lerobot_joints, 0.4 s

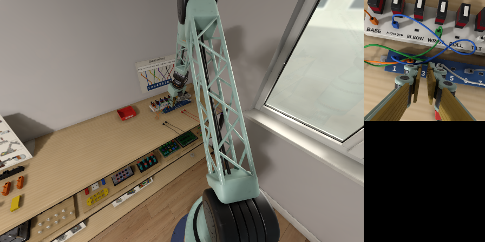R joints 27 47 99 38 18 -63, 874 -350 66, 37 3 -93, 4 -100 -1, 11. Torso joints 166. Base. Camera 46 160 752, 59 -44 -68, -60 -80 0
{"j1.pos": 26.5, "j2.pos": 47.5, "j3.pos": 99.4, "j4.pos": 37.8, "j5.pos": 17.7, "j6.pos": -63.0, "grip.pos": 6, "t1.pos": 166.3, "forward.pos": 0.0, "left.pos": 0.0, "turn_left.pos": 0.0}

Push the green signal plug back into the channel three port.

{"j1.pos": 26.6, "j2.pos": 48.0, "j3.pos": 99.5, "j4.pos": 38.9, "j5.pos": 17.4, "j6.pos": -64.2, "grip.pos": 0, "t1.pos": 166.3, "forward.pos": 0.1, "left.pos": 0.2, "turn_left.pos": 0.0}
